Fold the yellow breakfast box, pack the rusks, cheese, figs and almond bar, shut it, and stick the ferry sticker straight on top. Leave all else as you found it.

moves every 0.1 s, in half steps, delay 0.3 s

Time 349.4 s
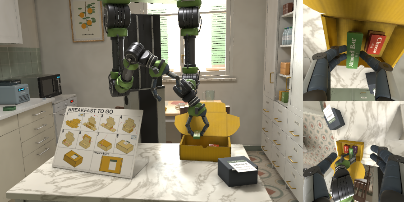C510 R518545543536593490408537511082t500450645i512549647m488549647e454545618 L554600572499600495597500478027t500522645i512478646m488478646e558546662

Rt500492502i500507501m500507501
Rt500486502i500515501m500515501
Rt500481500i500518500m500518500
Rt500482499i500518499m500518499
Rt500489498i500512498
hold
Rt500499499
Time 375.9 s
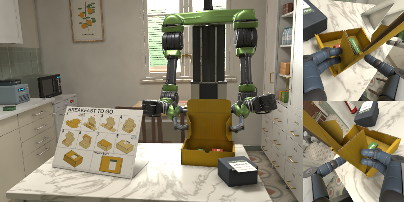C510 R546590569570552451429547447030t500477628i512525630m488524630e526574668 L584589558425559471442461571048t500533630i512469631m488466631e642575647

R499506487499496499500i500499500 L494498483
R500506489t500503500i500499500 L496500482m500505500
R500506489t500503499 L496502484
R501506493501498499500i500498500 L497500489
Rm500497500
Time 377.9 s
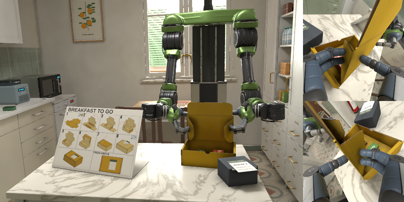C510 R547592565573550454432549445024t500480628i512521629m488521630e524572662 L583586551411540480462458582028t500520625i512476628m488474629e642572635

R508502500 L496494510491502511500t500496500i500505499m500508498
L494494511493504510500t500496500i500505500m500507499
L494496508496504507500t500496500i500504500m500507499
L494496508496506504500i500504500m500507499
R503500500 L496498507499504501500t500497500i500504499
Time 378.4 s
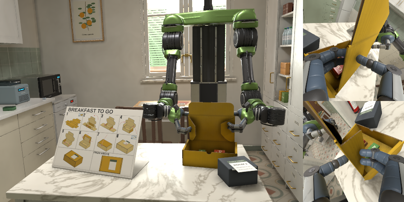C510 R548591564573550454432549445023t500481628i512521630m488521630e524572662 L583585552406527478468459586013t500513624i512484627m488482628e643572636

Lt500497500i500504499m500506499
Lm500506499
Lt500497500i500504499m500507498
Lt500496500i500505499
L497498503500500500500m500507498
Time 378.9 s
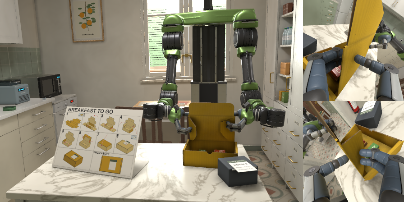C510 R549592564573550454432549445023t500481628i512521630m488521630e525572662 L582585553405524480472460587006t500510625i512488628m488485628e642572635

Rm500496499 Lt500495499
Li500506497m500508497
Rt500501500i500498500m500495499 Lt500495498
Rt500502500m500494499 Li500507497m500509497
Ri500498499
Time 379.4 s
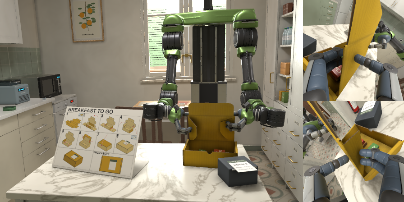C510 R549592564573550454432549445022t500482628i512521630m488521630e525572662 L582584553405524481472460587006t500510626i512488629m488485629e642572635

Rt500503499i500498499m500494498
Rt500504499i500497499m500493498
Rm500493497
Rt500504498i500497499m500492497
Rt500503500i500499500m500493498
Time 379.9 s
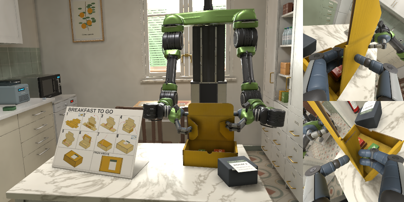C510 R549592564573550454432549445019t500483628i512518629m488520630e525572662 L582584553405524481473460587005t500510627i512489629m488486630e642572635

Rt500501501m500495499 Lt500493497
Rt500500501i500502501
R501500501t500498502m500497499
R500500503500502500500i500503501 L496500504503500497500
R496502504501502499500i500502501m500498499 L493500504506498497500
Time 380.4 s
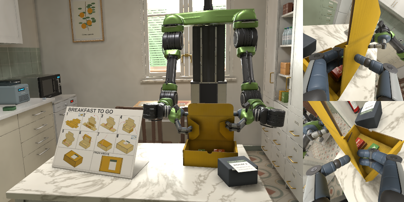C510 R549592564573550454432549445015t500485628i512516629m488518630e525572662 L582585553405524481472460587005t500510627i512489629m488487630e642572635

R493502507503504497500t500499500 L489504506510498496500
R489504508m500498500 L486506508513498496500
R487504510503504494500m500498500 L483508508516498496500
R486506511504504493500 L482508510517496494500
R484508513504506493500 L480510508518496496500
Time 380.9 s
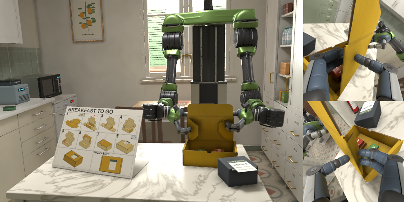C510 R548592564573550453432550446019t500483629i512519630m488519630e524572662 L581585554405525481472457586005t500510627i512489630m488487630e642572635

R483510511506506494500m500498500 L480512511520496494500
R482510513506506494500 L480512511520496494500
R482510513506506494500 L479514513521496493500
R483510514506506494500 L479514513520498494500
R484510513506506494500 L480516511520498494500
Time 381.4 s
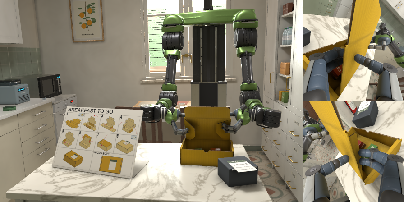C510 R544594566573548452432554450019t500482629i512519630m488519631e524572664 L578587555406530483469448580005t500510627i512489630m488487630e641572637

R486510511506504494500 L483516511517498494500
R489510511506504494500 L483516511517496494500
R489508511504504496500 L486514511514496494500
R491508511504504496500 L487512513513498496500
R494504508 L490510510
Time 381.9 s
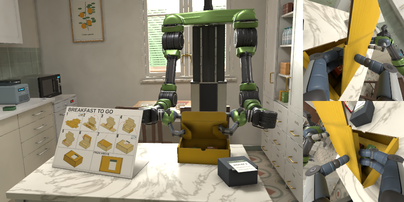C510 R541596568574547452433558455020t500482629i512519630m488519631e523573666 L575590557407535487466439572005t500510627i512489630m488487630e640573638

hold
R500500503
hold
hold
R501498499t500499500i500501500m500499500
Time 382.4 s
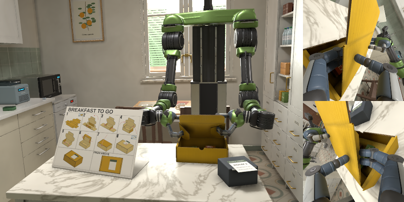C510 R539597570574547451433561457020t500482629i512519630m488519631e523573667 L573591558408537488465435568005t500510627i512489630m488487630e640573639

R500498494499500501500t500494500i500505500m500504500
R497496491500502506500t500488500i500510500m500510500
R496494490500506508500t500486500i500511500m500512500
R496492493501510513500m500510500
R494490494503514514500i500505500m500508499 L500500503501498499500
R494488494503516517500m500503500 L500500503
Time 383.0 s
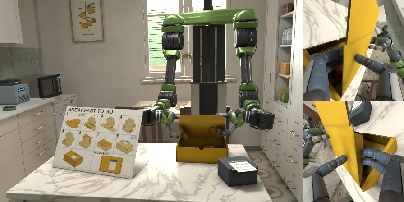C510 R539597568573548451432560458034t500475629i512526630m488525631e523573666 L573592559408537488465435568005t500510627i512489630m488487630e640573639

R492484494503518517500m500501500
R483474494503514514500m500499500
R475456494504510513500
R484418490507506516500m500499500
R506382483515504521500
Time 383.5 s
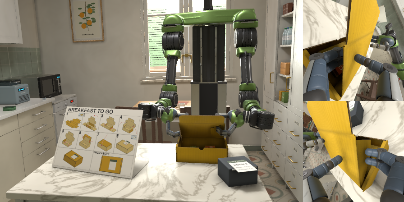C510 R537595567562556445422553466049t500467629i512533630m488533630e525574669 L573592559408538488464435567005t500510627i512489630m488487630e640573639

R534352478520504528500
R558340473525506534500
R585348467528510543500i500499500
R609368457529518552500
R630406444524530558500
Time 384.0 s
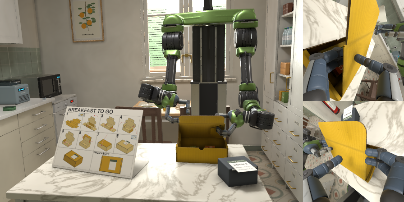C510 R537575563550569449414543474049t500467629i512533630m488533630e524573665 L573592559408538488464435567005t500510627i512489630m488488630e640573639

R640448434517540559500
R625516436505544548500
R601572443496540535500
R565598458491530523500
R540592469490520516500 Lt500492495i500508496
